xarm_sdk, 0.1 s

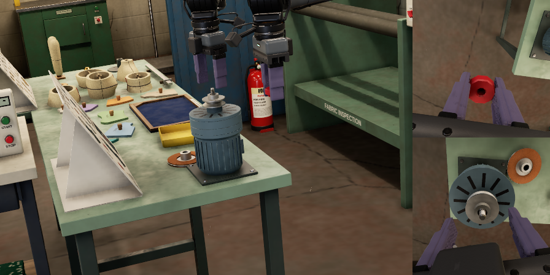R 262 3 244, 0 0 -100, 0 -100 0, 76. L 261 258 255, 0 0 -100, -29 -96 0, 32. Base. Camera 1122 1438 644, -47 -82 -31, -84 53 -11
right.set_servo_cartesian([261.8, 3.0, 244.3, 180.0, 0.0, 0.0])
right.set_gripper_position(687)
left.set_servo_cartesian([261.1, 257.7, 255.0, 179.8, -0.3, -17.0])
left.set_gripper_position(292)
base.move(0.0, 0.0, 0.0)

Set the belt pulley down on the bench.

right.set_servo_cartesian([261.6, 2.4, 236.3, 180.0, 0.0, 0.0])
left.set_servo_cartesian([261.3, 257.5, 255.2, 179.8, -0.3, -17.0])
left.set_gripper_position(1)
base.move(-0.1, -0.1, 0.0)
